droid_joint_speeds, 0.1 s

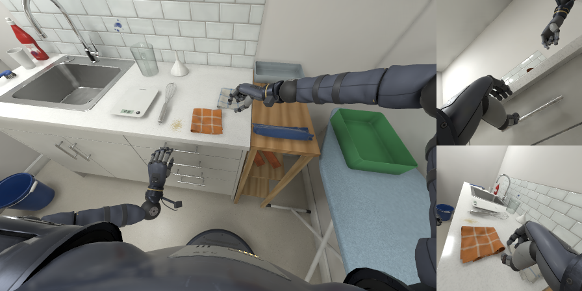R joints 104 22 -131 79 32 19 85, 624 21 1002, 3 48 -88, 53 73 42, 12, tips 15 28 124, 15 66 125, 7 43 74, -10 40 66, -21 39 59. L joints 1 54 -64 101 -99 -77 136, 439 268 850, 95 -1 -31, -31 0 -95, 44, tips 15 -17 124, 21 -76 125, 4 -76 126, -12 -77 122, -27 -78 109. Torso joints 719. Base. Head 9 54. Camera 122 11 1420, 58 9 -81, 15 -99 0

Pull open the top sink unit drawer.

[0.00, 0.00, 0.00, -0.01, 0.00, 0.01, 0.00, 0.88, 0.000, 0.000, 0.000, 0.000, 0.000, 0.000, 0.000, 0.000, 0.000, 0.000, 0.000, 0.000, 0.000, 0.000, 0.000, 0.10, -0.32, -0.05, -0.62, -0.29, -0.18, 0.34, 0.54, 0.000, 0.000, 0.000, 0.000, 0.000, 0.000, 0.000, 0.000, 0.000, 0.000, 0.000, 0.000, 0.000, 0.000, 0.000, 0.000, 0.000, 0.000, 0.00, 0.00, 0.00]
